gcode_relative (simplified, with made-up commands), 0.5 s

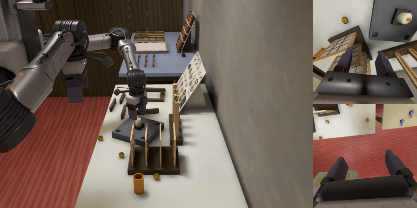R 320 -227 491, 0 0 -100, 9 -100 0, 94. L 454 159 200, -1 1 -100, 53 85 0, 58. Base. Camera 576 -1031 854, -3 89 -45, 100 2 -2

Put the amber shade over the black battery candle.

T2 G91 G1 X10.3 Y-138.1 Z0.5 A0.0 B-0.3 C0.8 S58.4
